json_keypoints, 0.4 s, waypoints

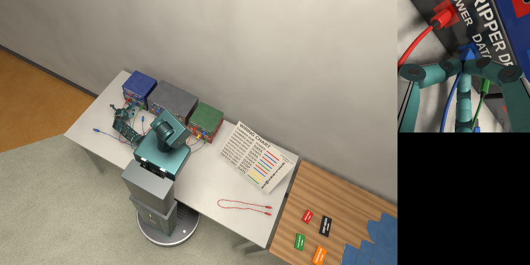R 404 535 841, 94 0 -34, 17 -87 47, 3, tips 0 -12 151, 8 5 151, -8 5 151. Base. Camera -345 -269 2449, 44 16 -88, 47 -88 8
{"arm": {"points": [290.9, 535.2, 881.9, 401.8, 545.6, 835.7, 405.8, 525.3, 846.7], "thumb": [0.0, -11.5, 151.4], "index": [7.9, 4.6, 150.8], "middle": [-8.1, 4.7, 150.9]}, "base": [0.0, 0.0, 0.000]}

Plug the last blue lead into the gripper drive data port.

{"arm": {"points": [291.8, 535.8, 885.0, 403.0, 544.8, 839.5, 406.4, 527.4, 848.9], "thumb": [0.0, -6.9, 149.0], "index": [3.0, 1.6, 147.7], "middle": [-2.5, 1.9, 147.8]}}
